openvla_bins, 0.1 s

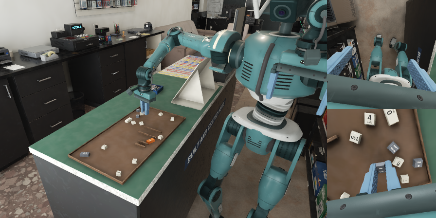R -96 13 1126, -2 88 48, -75 -33 57, 17. L 334 -20 552, -2 88 48, -72 -35 61, 110. Base. Camera 1440, 2 -88 -48

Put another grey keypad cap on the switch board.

123 116 144 129 103 114 19 128 128 128 128 128 128 255 128 128 128
